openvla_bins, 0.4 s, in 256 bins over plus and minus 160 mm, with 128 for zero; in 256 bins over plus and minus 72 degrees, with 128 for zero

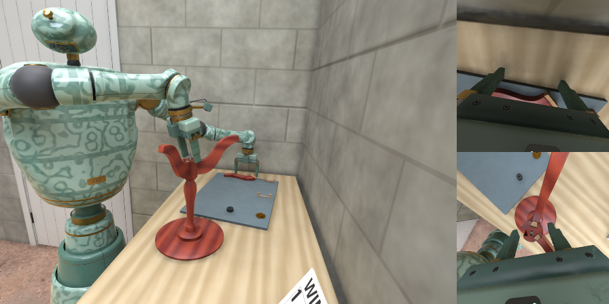R -115 11 719, 14 90 42, 66 23 -72, 59. L 102 124 1351, -5 96 27, 96 12 -26, 110. Base. Camera 505, 4 -96 -27

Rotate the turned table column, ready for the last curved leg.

127 142 132 128 128 128 136 128 134 130 128 128 128 255 128 128 128
